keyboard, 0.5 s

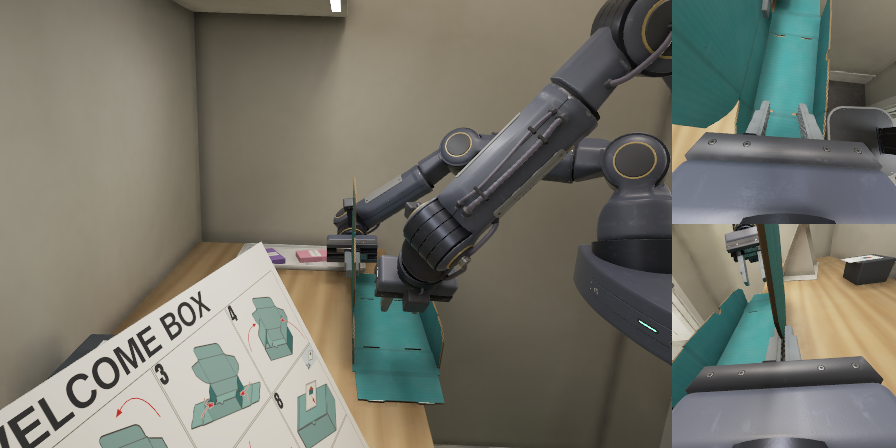R 46 357 965, -1 19 -98, -100 3 1, 3. L 116 329 745, -8 73 68, 100 6 5, 40. Base. Camera 1222, 1 26 97, 100 -4 0

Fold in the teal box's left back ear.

R> x3 L> a74 f22 s58 k2 e3 l3 x40
